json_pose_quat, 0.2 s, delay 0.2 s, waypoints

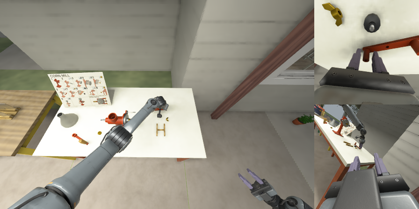R 312 -462 139, 53 83 16, 53 -47 70, 44. L 692 64 32, 36 -8 -93, 23 97 0, 35. Base. Camera 227 15 831, 52 12 -85, 22 -98 0
{"right": {"position": [0.312, -0.462, 0.139], "rotation": [0.083, -0.404, -0.506, -0.757], "gripper": 0.044}, "left": {"position": [0.692, 0.064, 0.032], "rotation": [0.186, 0.113, 0.976, -0.022], "gripper": 0.035}, "base": [0.000, 0.000, 0.000]}

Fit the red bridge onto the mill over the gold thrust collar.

{"right": {"rotation": [0.080, -0.408, -0.507, -0.755]}, "left": {"rotation": [0.179, 0.112, 0.977, -0.020], "gripper": 0.000}}
